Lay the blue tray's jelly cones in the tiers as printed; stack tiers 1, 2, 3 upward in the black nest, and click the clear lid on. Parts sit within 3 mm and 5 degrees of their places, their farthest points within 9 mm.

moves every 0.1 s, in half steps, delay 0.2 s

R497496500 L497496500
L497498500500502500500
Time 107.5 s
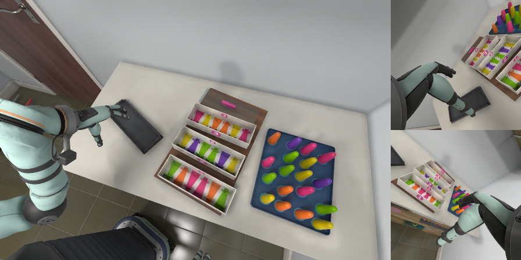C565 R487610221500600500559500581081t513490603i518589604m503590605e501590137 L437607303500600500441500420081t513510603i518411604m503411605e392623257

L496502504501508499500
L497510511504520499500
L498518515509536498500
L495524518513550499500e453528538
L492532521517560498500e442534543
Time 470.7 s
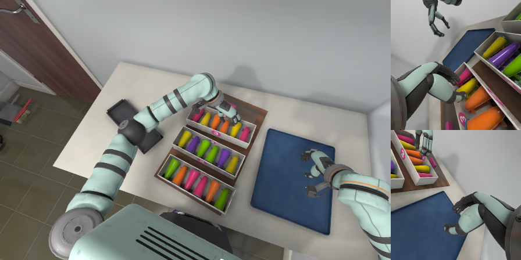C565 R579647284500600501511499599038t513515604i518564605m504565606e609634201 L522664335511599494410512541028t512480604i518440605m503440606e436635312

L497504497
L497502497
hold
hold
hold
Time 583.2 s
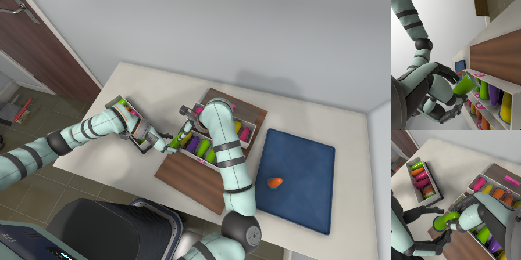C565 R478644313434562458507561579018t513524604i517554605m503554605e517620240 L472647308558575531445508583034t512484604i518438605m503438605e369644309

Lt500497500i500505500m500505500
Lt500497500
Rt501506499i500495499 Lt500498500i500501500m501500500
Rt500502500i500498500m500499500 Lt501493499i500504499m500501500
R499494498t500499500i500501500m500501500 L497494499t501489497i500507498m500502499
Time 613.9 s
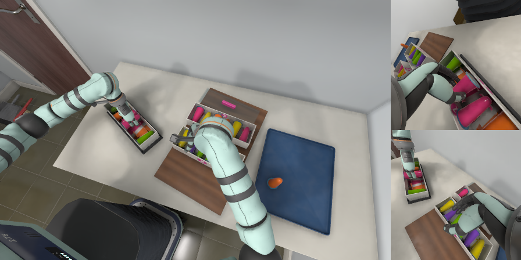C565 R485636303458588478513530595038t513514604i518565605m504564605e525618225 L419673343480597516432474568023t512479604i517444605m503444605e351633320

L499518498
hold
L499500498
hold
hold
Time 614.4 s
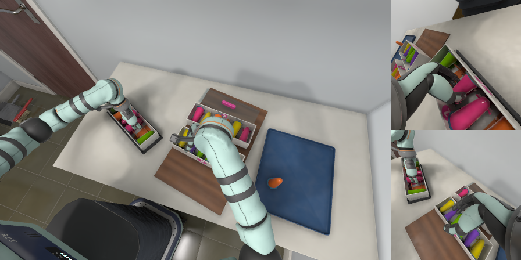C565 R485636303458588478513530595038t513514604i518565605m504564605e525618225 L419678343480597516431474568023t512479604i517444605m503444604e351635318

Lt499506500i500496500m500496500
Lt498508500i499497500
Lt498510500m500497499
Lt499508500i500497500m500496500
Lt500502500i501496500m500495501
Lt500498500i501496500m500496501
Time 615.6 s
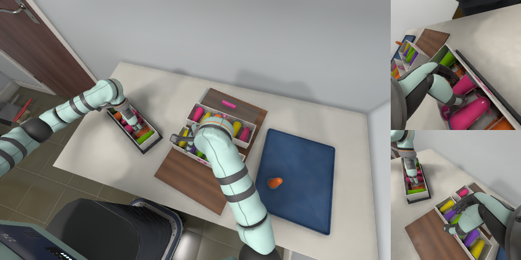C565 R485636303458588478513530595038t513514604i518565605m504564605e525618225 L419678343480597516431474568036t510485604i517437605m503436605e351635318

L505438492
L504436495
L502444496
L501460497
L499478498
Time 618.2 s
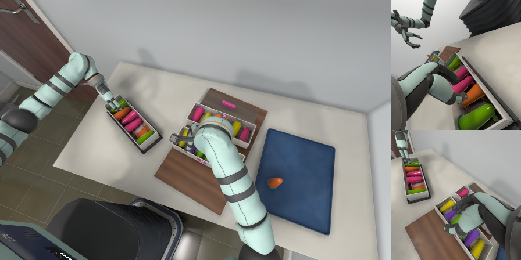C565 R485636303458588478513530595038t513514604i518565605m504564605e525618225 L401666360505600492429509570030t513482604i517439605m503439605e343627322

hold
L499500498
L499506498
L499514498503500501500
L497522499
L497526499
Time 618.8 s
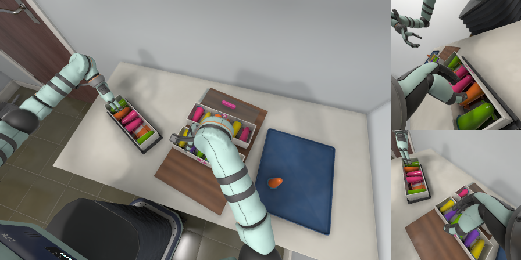C565 R485636303458588478513530595038t513514604i518565605m504564605e525618225 L401668360505600493429509570030t513482604i517439605m503439605e344628322

L497526499
L501524497
L500522496
L500518496
L500516496
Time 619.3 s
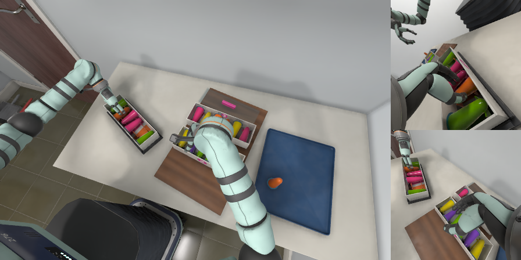C565 R485636303458588478513530595038t513514604i518565605m504564605e525618225 L401676360505600493429509570030t513482604i517439605m503439605e346631321

L500510496
L501504497
L499500498
hold
hold
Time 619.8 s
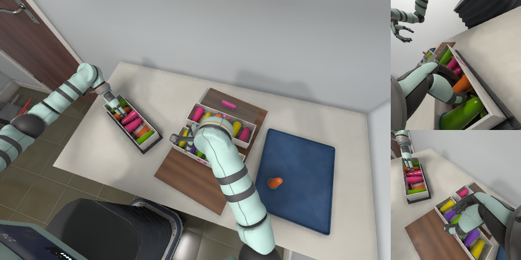C565 R485636303458588478513530595038t513514604i518565605m504564605e525618225 L401679360505600493429509570030t513482604i517439605m503439605e347632320

hold
Lt500496500i500504500m500504500
L499498498
Li500504500m500504500
Lt500501500i500501500m500499500
L498498497t500496499i500503499m501500500
Lt501491498i500506498m500502499
Lt501488497i500508498m500503499
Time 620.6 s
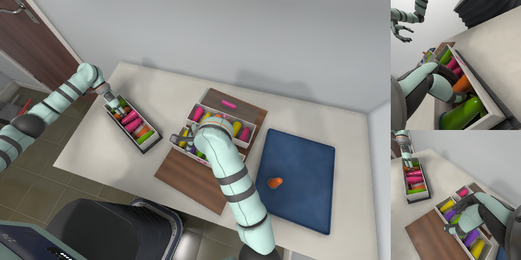C565 R485636303458588478513530595038t513514604i518565605m504564605e525618225 L401679360505600493429508570025t513479604i517442605m504441605e347632320

hold
L499496498
L501494497m500503500
L501492497t501490498m500503499
L500488500
L500488500
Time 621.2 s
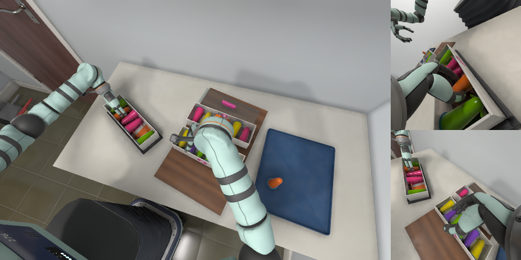C565 R485636303458588478513530595038t513514604i518565605m504564605e525618225 L401678360505600493429508570024t513478604i518442605m503442605e347632320

L502488499
hold
L501492497
hold
hold
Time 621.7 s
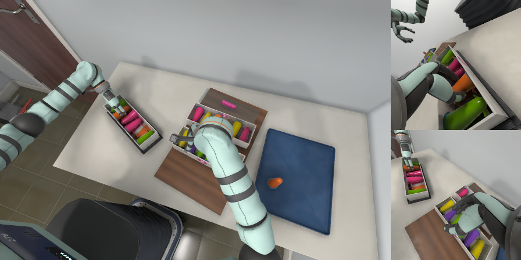C565 R485636303458588478513530595038t513514604i518565605m504564605e525618225 L402677360505600493429508570024t513478604i518442605m503442605e347631320

hold
L499492498
L499486498
L499476498
R499496498 L500466496
R495496503498500501500 L501450494
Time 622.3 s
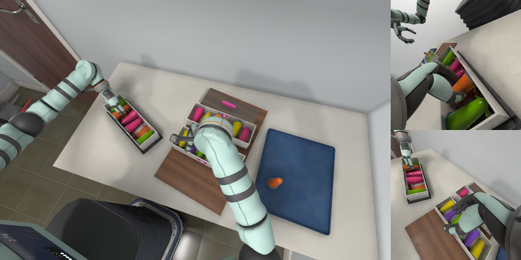C565 R485636303458588478513530595038t513514604i518565605m504564605e525618225 L402674361505600493429508570024t513478604i518442605m503442605e346630321

R490494511497500502500 L505436492502502499500
R485492521495500508500 L519434481506504494500e492492503
R477490531493500512500 L533438467511504491500
R473488539491498513500e475500554 L551448453516506485500
R470486543490498514500e469498558 L561456444519508481500
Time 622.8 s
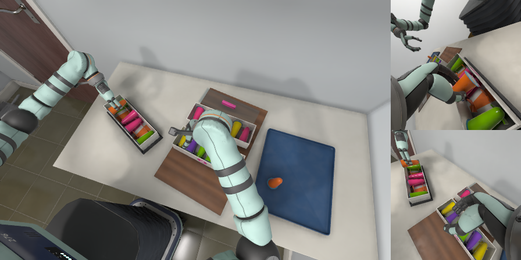C565 R482635308453585474512534593038t513514604i518565605m504564605e523617231 L406659357508600498431507572023t513478604i518442605m503442604e342628322

R470486546490498514500 L569464437519508478500
R472488544491498515500 L572466435521508477500
R470488543489500516500 L574468434521508477500
R469488544491500515500 L575466435523508476500e539536482
R470488546490498514500 L574468434524508478500e545536481
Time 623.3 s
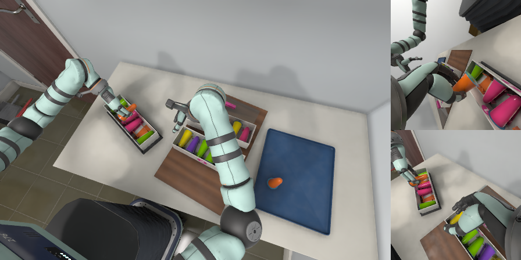C565 R474631320442574465504546589038t513514604i518565605m504564605e515614247 L426649341528595516437505578023t513478604i518442605m503442604e345635318

R470488546490498514500 L572470435522508479500e547530481
R471488540491500513500 L565470442519508481500e547522481
R476490532493500512500 L556474450517508482500
R484492520495500508500 L538482463513506487500
R490494511498500504500 L521488477507502493500
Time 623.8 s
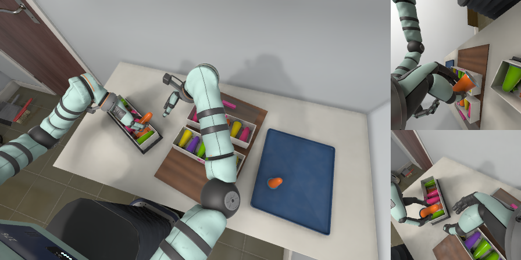C565 R466629332434562457496554584038t513514604i518565605m504564605e503610260 L445641325546583532444500583023t513478604i518442605m503442604e357642313

L510492489502502496500
R497496499 L504496495
hold
hold
hold
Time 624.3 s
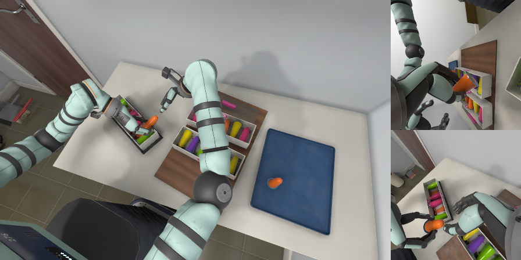C565 R465628334433560456494555583038t513514604i518565605m504564605e501609262 L449640323550580533445499584023t513478604i518442605m503442604e359643312

R494500494t500505500i500495500m500495500
R488502489503502501500
R479508482504504500500t500502500i500498500m500498500
R472516475505504497500t500504500i500497500m500499500
R467522474t500501500i500499500m500499500
R466522477502502499500t500502500i500497500
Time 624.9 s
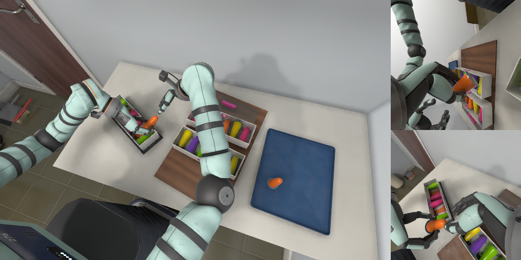C565 R461630331433561459497553585030t513518604i518561605m504561605e504613258 L449640323550580533445499584023t513478604i518442605m503442604e359643312

R475518483t500507499i500494499m500497500
R482512488t499500500i501500500m500499500
R490506492i500502500 Lt501489497i500508498
R495502496m500501500
Rt500498500
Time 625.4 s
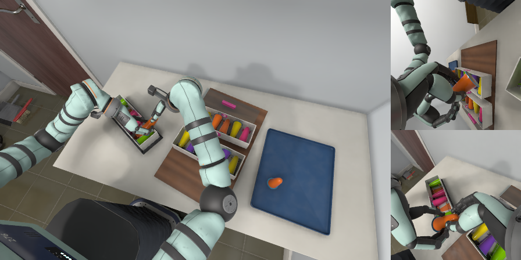C565 R455636327433563460498552585023t513522604i518557605m504558605e505618256 L449640323550580533445499584023t513478604i518442605m503442604e359643312

hold
hold
R498496497502500499500t500504500i500495500m500495500
R497498495
Rt500504500i500495500
Rt500504500i500495500m500501500
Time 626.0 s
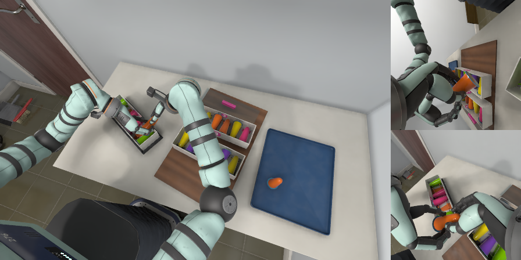C565 R454636327433563461498552586024t513521604i518557605m504557605e505618255 L449640323550580533445499584023t513478604i518442605m503442604e359643312

Ri500495500
Rt500498500i500495500
Rt500502499i500498499m500498499
Rt501507498i500495498m500496499 Li499509498m501504500
Rt501509498
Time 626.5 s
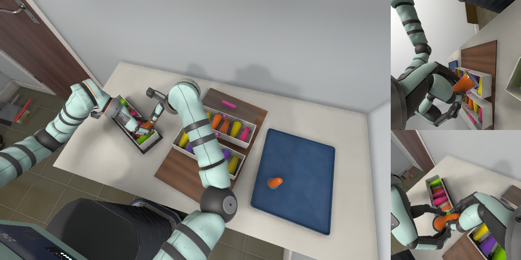C565 R454636327433563461498552586019t513523604i518552606m504557605e505619255 L449640323550580533445499584023t513478604i518442605m503442604e359643312

Rt501507499i500496499
Rt500505499i500497499m500498500
R499496498t500501500i500499500m500499500
R499494498t500499500i500501500m500500499
Rt500498500m500501500
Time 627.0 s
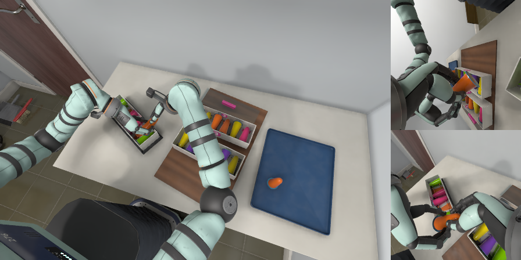C565 R454636327433563461498552586017t513525604i518552605m504556605e505618255 L449640323550580533445499584023t513478604i517442605m504442605e359643312

Rt500497500i500502500m500502500
Ri500502500m500502500
Rt500499500
R501498494
R504500495
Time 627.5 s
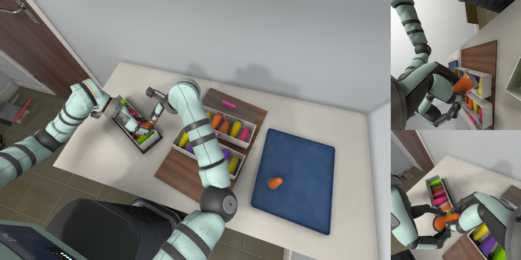C565 R454636327433563461498552586022t512522604i518554605m504559605e505618255 L449640323550580533445499584023t513478604i517442605m504442605e359643312

hold
hold
Rm500499500
hold
hold
R498498497t500504500i499499500m500495500
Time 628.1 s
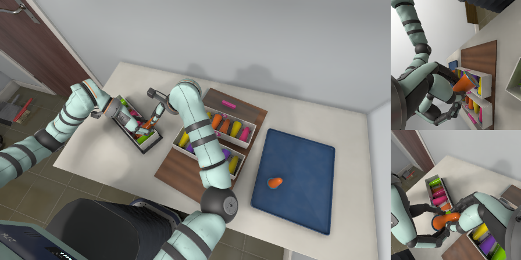C565 R455636326433563461498552586023t512522604i518555606m504559605e505619255 L449640323550580533445499584023t513478604i517442605m504442605e359643312

hold
Rt500504500m499500500
R499498498t500501501m500502500
Rt500503499i500496499m500497499
Rt501507498i500493498m500495499
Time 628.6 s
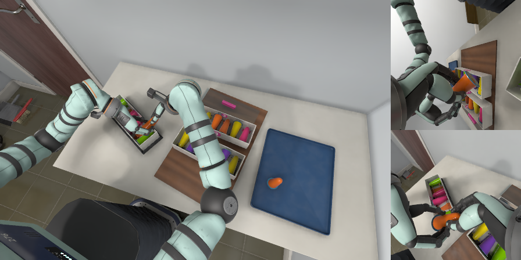C565 R455636327433563461498552586019t512525605i518555606m503558605e505619255 L449640323550580533445499584023t513478604i517442605m504442605e359643312

Rt501505498i500494498m500496499
Rt501506498
Rt501507498i500495499 Lt502490498i500508498m500504498
hold
hold
hold
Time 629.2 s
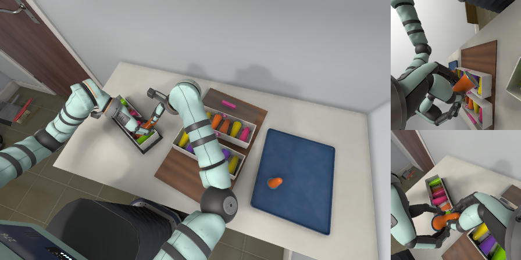C565 R455637327433563461498552586017t513525604i518553605m503556605e505619255 L449640323550580533445499584023t513478604i518442605m504442605e359643312

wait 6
Lt501495499i500504499m500502499
R500496496 L499494498t500499500i500501500m500501500
Lt500501500i500499500m500499500
R499496498 Lt500502500i500498500m500498500
R499496498 Lt500502500i500498500m500498500
Lt500503500i500497500m500497500
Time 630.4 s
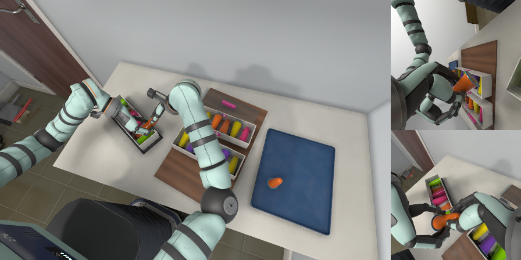C565 R455636326433563461498552586017t513525604i518553605m503556605e505619255 L449640323550580533445499584026t513479604i518441605m504441605e359643312

Lt500505500i500496500m500495500
L498496497t500505500i500496500m500496500
L497494495i500498500
L493488493
L485476488
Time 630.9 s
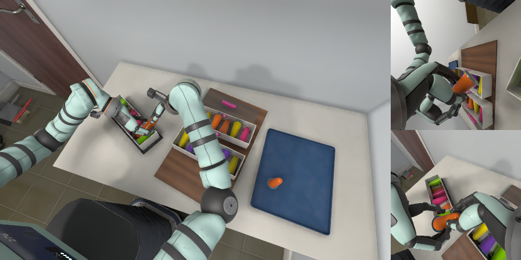C565 R455636326433563461498552586017t513525604i518553605m503556605e505619255 L448640323550580533445499584036t513484604i518436605m504436605e359643312

L479466485t500501500
L479468485
L484476489
L491484494
L497490495
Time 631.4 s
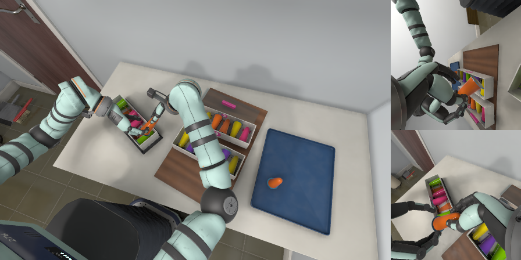C565 R455636326433563461498552586017t513525604i518553605m503556605e505619255 L444633320550580533445499584038t513486604i518436605m504435605e355640315

hold
hold
L489496502t500498500i500502500m499502500
L479492509t500496500i500503500m499501500
L463488517t500498500i500502500m500502500e475498502
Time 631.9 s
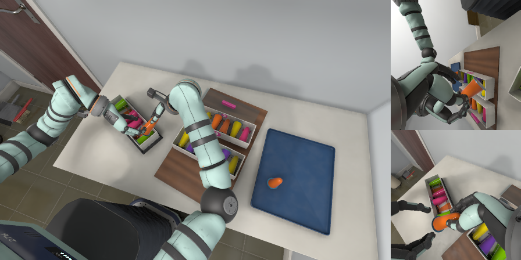C565 R455636326433563461498552586017t513525604i518553605m503556605e505619255 L443632319550580533445499584038t513486604i518436605m504435605e354639316

L447484525t500496500i500503500e462494503
L432480532t500501500i500499500e447488506
L425478534t500501500e441484507
L425478534e441482505
L431480533e446482501
